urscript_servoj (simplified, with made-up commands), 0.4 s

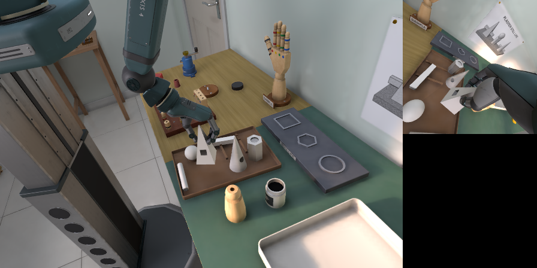R joints 12 72 134 -64 -5, 379 -57 151, 0 -5 -100, 99 -15 0, 21, tips 15 29 124, 21 65 125, 4 65 125. Torso joints 941. Camera 434 -569 602, -8 76 -65, 98 -4 -17
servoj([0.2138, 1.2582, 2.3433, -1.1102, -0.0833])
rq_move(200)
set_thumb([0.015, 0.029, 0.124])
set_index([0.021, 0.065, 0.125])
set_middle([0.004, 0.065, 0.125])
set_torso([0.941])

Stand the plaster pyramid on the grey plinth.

servoj([0.1575, 0.9346, 2.4837, -0.9190, -0.0887])
rq_move(239)
set_thumb([0.017, 0.048, 0.118])
set_index([0.020, 0.054, 0.121])
set_middle([0.005, 0.058, 0.122])
